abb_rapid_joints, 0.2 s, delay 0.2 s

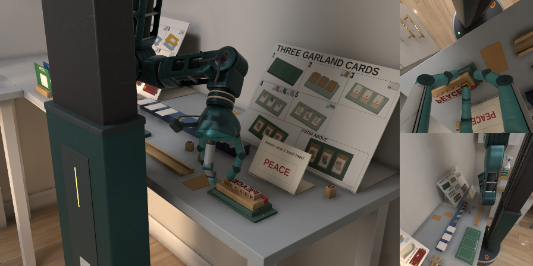R joints 75 -20 124 -39 -95 -105, 63 -202 910, 1 -1 -100, 92 40 0, 37, tips 0 -27 152, 22 13 152, -24 14 155. Torso joints 811. Base. Camera -638 -870 1406, 64 66 -38, 72 -69 0
MoveAbsJ [74.8,-19.9,123.8,-39.5,-95.1,-105.0], vmax, fine, tool0;
g_MoveTo 36.9;
Set_thumb [0.0,-26.6,152.4];
Set_index [22.1,12.7,152.2];
Set_middle [-24.4,14.1,155.3];
Set_torso [810.5];
Set_base [0.0,0.0,0.0];

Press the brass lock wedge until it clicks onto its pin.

MoveAbsJ [72.1,-17.6,123.2,-40.4,-98.4,-104.4], vmax, fine, tool0;
g_MoveTo 40.2;
Set_thumb [0.0,-25.9,152.4];
Set_index [22.2,12.3,152.1];
Set_middle [-28.0,15.7,154.0];
Set_base [0.2,0.0,0.0];
